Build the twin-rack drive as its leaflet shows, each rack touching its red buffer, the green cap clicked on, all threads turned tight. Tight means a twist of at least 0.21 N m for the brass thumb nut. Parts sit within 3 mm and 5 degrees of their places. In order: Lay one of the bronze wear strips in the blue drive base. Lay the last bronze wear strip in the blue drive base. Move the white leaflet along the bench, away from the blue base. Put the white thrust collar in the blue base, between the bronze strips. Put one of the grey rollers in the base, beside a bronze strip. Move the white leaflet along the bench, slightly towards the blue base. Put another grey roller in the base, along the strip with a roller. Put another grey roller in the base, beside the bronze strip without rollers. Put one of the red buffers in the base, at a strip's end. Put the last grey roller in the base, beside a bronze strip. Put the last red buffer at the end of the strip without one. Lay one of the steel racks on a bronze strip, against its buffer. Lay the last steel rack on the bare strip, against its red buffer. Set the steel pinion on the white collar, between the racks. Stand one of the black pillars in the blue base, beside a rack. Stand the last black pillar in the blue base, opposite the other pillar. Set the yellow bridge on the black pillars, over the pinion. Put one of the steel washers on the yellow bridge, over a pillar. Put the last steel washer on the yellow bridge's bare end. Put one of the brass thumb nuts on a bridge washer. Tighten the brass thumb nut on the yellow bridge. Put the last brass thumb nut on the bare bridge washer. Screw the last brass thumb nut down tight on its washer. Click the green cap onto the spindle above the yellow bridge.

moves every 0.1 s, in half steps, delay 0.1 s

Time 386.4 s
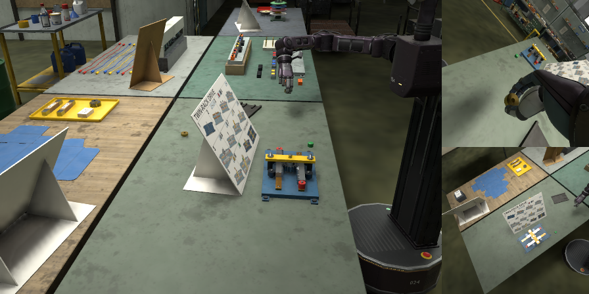C527 R569655684500600500502500400021t512521604i519555605m505555605r492535547l482535543e621618744

B500500501
B504501511
B509503528
B515504545
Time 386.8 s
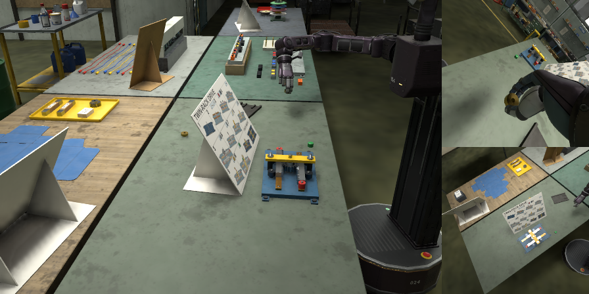C527 R568655679499600500505500400021t512521604i519555605m505555605r492535547l482535543e616618740

B518505555
B519505557
B516505549
B511503535
